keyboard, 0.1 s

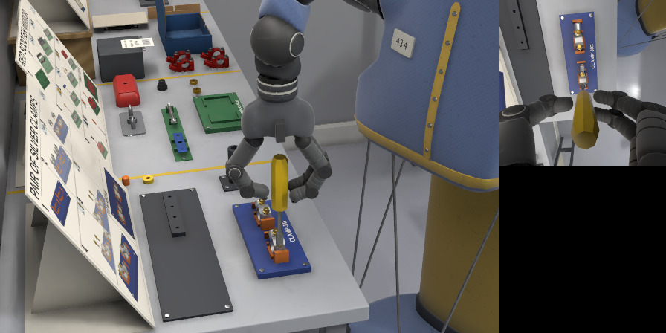R 34 677 1109, 1 100 0, 100 -1 6, 30, tips 0 -27 159, 15 26 160, -15 26 160. Base. Camera 813, -1 49 87, 100 2 0

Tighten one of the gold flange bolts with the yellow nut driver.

> q11 x1
